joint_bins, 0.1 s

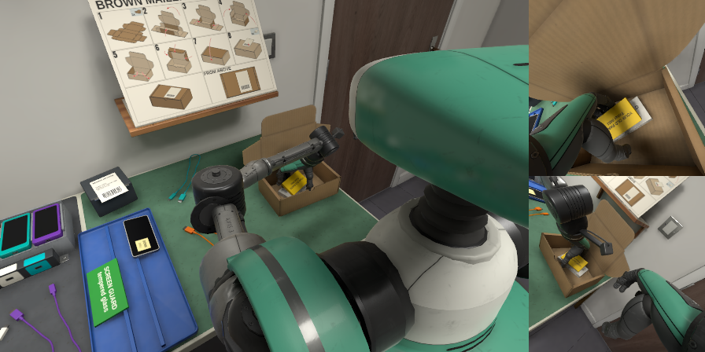R joints 79 95 -68 121 99 -46 -8, 465 -312 1024, 15 9 -98, 84 52 17, 66, tips 15 6 124, 24 87 126, 7 87 126, -10 40 66, -21 39 60. L joints 87 0 -92 76 52 -90 100, 516 -105 885, -11 -6 -99, -92 -38 12, 63, tips 15 -9 124, 21 -90 125, 4 -85 124, -12 -85 122, -27 -93 108. Torso joints 250. Base. Camera -72 279 1502, 70 -32 -64, -43 -90 -2

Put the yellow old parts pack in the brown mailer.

128 128 128 128 128 128 128 176 128 128 128 128 128 128 128 128 128 128 128 128 128 128 128 128 128 129 127 129 127 127 165 128 128 128 128 128 128 128 128 128 128 128 128 128 129 128 128 128 128 128
